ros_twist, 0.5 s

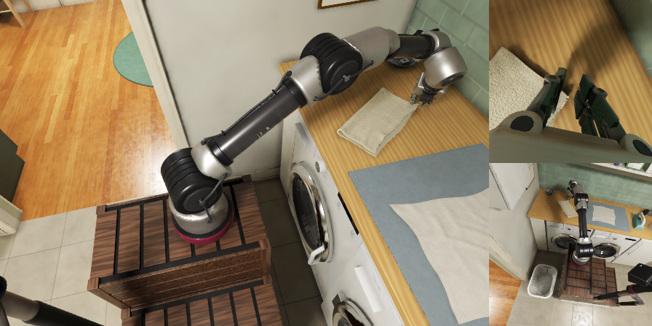R 496 -898 934, 43 -35 -83, -63 -78 0, 26. Camera -171 -160 1639, 61 -8 -79, -21 -98 -6

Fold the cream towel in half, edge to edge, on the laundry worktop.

twist: {linear: {x: -0.023, y: -0.038, z: 0.038}, angular: {x: 0.01, y: 0.00, z: 0.00}}
gripper: {position: 0.031}
